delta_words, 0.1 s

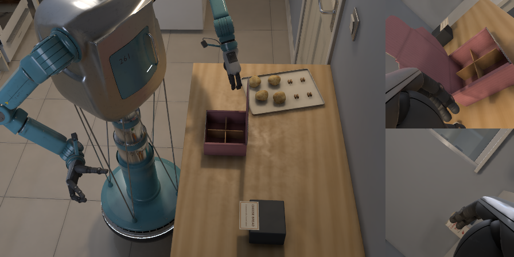R -382 1172 786, 87 -15 -46, -48 -8 -88, 96, tips 15 -12 123, 21 106 124, 4 106 125. L 94 1184 1237, 8 100 -2, -27 4 96, 16, tips 16 -31 125, 22 -62 125, 4 -62 125. Base. Camera 1309, -4 76 65, 100 5 0

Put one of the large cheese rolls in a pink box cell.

R right 0 tipaway 0 L right 39 down 12 away 26 ccw 9 tipleft 2 open 1t500500499m500500500 B500500500
